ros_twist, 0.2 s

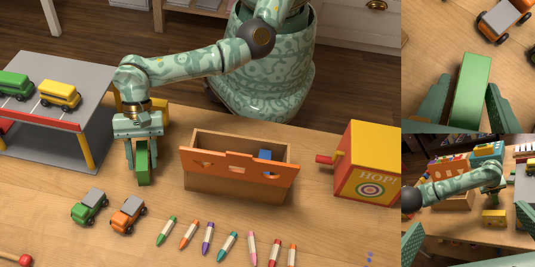R 498 50 371, 33 86 -39, 92 -39 -9, 110. L 715 391 44, 21 46 -86, 91 -42 -1, 43. Camera 883 902 780, -35 -54 -77, -85 52 2

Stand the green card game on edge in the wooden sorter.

right_twist: {linear: {x: 0.000, y: 0.000, z: 0.000}, angular: {x: 0.00, y: 0.00, z: 0.00}}
right_gripper: {position: 0.110}
left_twist: {linear: {x: 0.000, y: 0.000, z: 0.000}, angular: {x: 0.00, y: 0.00, z: 0.00}}
left_gripper: {position: 0.026}
